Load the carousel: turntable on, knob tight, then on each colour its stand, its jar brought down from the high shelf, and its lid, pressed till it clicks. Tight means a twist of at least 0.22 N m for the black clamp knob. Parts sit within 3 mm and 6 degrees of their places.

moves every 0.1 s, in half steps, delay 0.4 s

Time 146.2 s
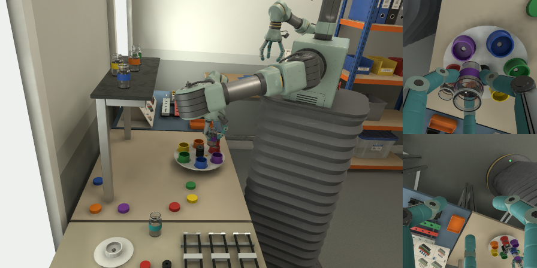C526 R599577656500600500495500400073t500456646i539522646m462522646e662547667 L524640531505599511442512419033t500523646i521487646m477486646e500577459

hold
L502498498
hold
L502502498496500500500
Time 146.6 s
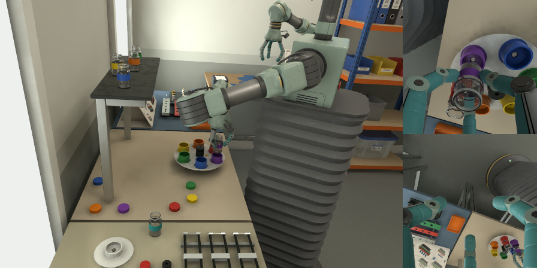C526 R599577656500600500495500400073t500456646i539522646m462522646e662547667 L529645531505599511441512420034t500523647i522487646m477486646e500580459

L502508494492500500500
L502514494490500502500
L500518494
L500520496
L502522498
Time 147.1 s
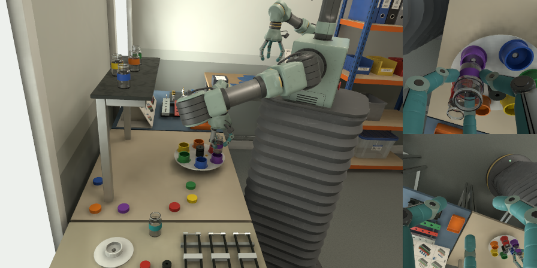C526 R599577656500600500495500400073t500456646i539522646m462522646e662547667 L529646531505599510441511420034t500523647i521488646m477487646e500580460

L502520498
L502518498
L500514498
L500512498
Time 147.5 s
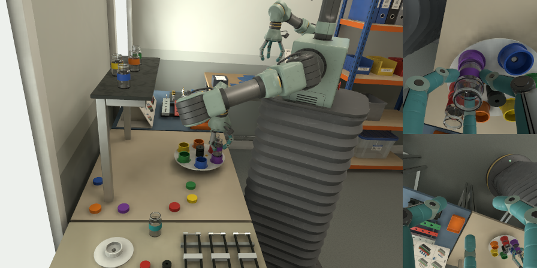C526 R599577656500600500495500400073t500456646i539522646m462522646e662547667 L529649531504600507441508419034t500523647i521488646m477487646e500582462

L502508498
hold
hold
Lt500486494i484510493m515508494
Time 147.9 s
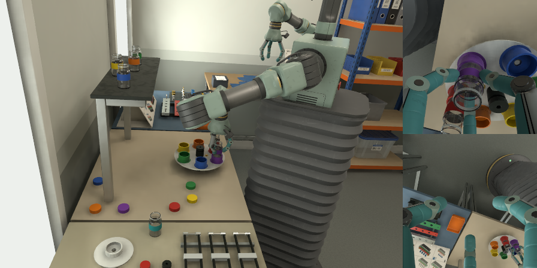C526 R599577656500600500495500400073t500456646i539522646m462522646e662547667 L529652531504600507441508419034t500523647i521488646m477487646e501583462

Lt500485493i483512491m517509492
Lt500483492i481513490m519511491
Lt500487495i485510493m514508494
Lt500496498i495503498m505503498
L500498500t500501500i500499500m499500500
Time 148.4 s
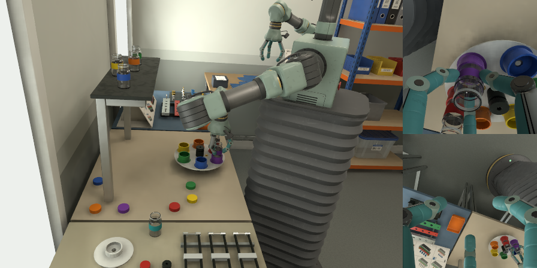C526 R599577656500600500495500400073t500456646i539522646m462522646e662547667 L529653531504600507441508419033t500523646i521488646m477486646e501584462

Lt500502500i502499500m498499500
L500494500t500503500i503498500m497499500
L502476498t500504500i503498500m496498500
L500450498t500515500i510494500m489494501
L496414498t500515500i511494500
L486386499t500511500
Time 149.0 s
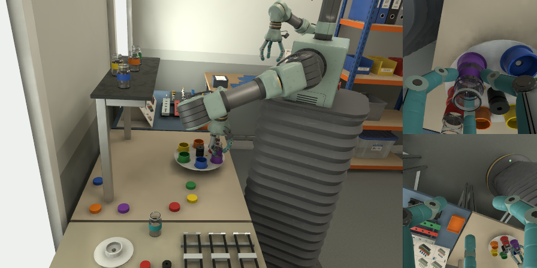C526 R599577656500600500495500400073t500456646i539522646m462522646e662547667 L529653531504600506441508419038t500526647i524486646m475485646e501584462

L466370500498498502500e476410501
L446368502498496504500e478400495
L428372503496496504500
L416376506498494504500
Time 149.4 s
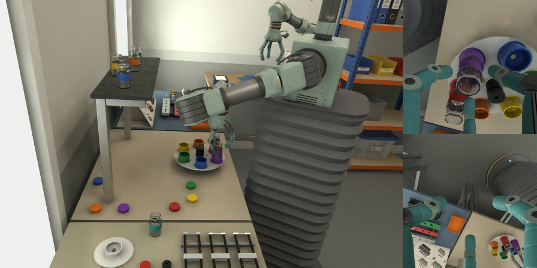C526 R599577656500600500495500400073t500456646i539522646m462522646e662547667 L528641531504600507441508419063t500540647i534481647m466480647e499578462

L408380506498494504500
L406382506498492504500
L408380506498492506500
L410380506498492506500
